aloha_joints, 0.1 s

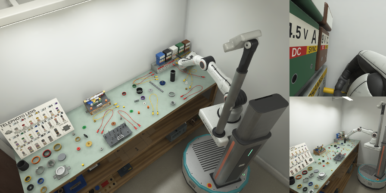R joints -7 72 57 -116 66 141, 946 -101 840, 64 -30 -70, 13 -86 49, 0, tips 23 55 154, 26 76 157, 9 63 97, -14 58 87, -30 57 79. Torso joints 513. Base. Camera -672 787 2110, 68 -14 -72, -26 -96 -7
[-0.120, 1.250, 1.003, -2.017, 1.154, 2.463, 0.00, 0.023, 0.055, 0.154, 0.026, 0.076, 0.157, 0.009, 0.063, 0.097, -0.014, 0.058, 0.087, -0.030, 0.057, 0.079, 0.513, 0.000, 0.000, 0.000]

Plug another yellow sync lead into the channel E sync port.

[-0.124, 1.265, 0.975, -2.009, 1.154, 2.447, 0.00, 0.026, 0.064, 0.150, 0.029, 0.065, 0.151, 0.009, 0.063, 0.097, -0.014, 0.059, 0.085, -0.030, 0.058, 0.078, 0.513, 0.000, 0.000, 0.000]
